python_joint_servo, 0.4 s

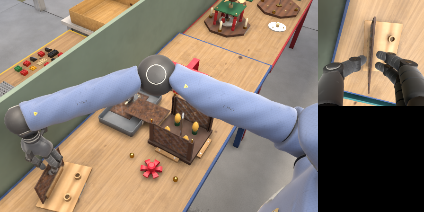R joints 108 -17 -129 50 -67 43 -47, 900 235 132, -5 -3 -100, -90 -43 6, 22, tips 0 -23 177, 15 22 178, -15 22 178. Torso joints 635. Base. Camera 172 504 1161, 41 -56 -72, -79 -61 2
arm.servo_j([1.890, -0.295, -2.259, 0.874, -1.178, 0.756, -0.821])
arm.gripper.move(0.022)
arm.move_thumb(0.000, -0.023, 0.177)
arm.move_index(0.015, 0.022, 0.178)
arm.move_middle(-0.015, 0.022, 0.178)
torso.move(0.635)
base.move(0.000, 0.000, 0.000)

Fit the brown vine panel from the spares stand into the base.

arm.servo_j([1.882, -0.294, -2.257, 0.876, -1.173, 0.745, -0.815])
arm.move_index(0.015, 0.022, 0.179)
